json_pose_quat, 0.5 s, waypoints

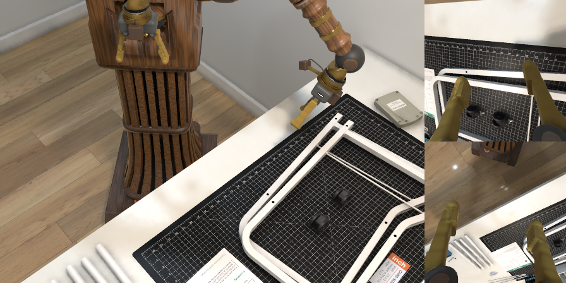R 362 42 1096, 0 0 -100, 0 100 0, 100. L 382 468 929, 10 -43 -90, -88 38 -29, 79. Camera 1299 252 1878, -65 -2 -76, -5 100 1
{"right": {"position": [0.362, 0.042, 1.096], "rotation": [0.000, 0.000, 1.000, -0.001], "gripper": 0.100}, "left": {"position": [0.382, 0.468, 0.929], "rotation": [0.071, 0.511, -0.829, 0.217], "gripper": 0.079}}

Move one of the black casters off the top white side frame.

{"right": {"position": [0.363, 0.042, 1.096]}, "left": {"position": [0.431, 0.542, 0.894], "rotation": [0.095, 0.734, -0.595, 0.313], "gripper": 0.069}}
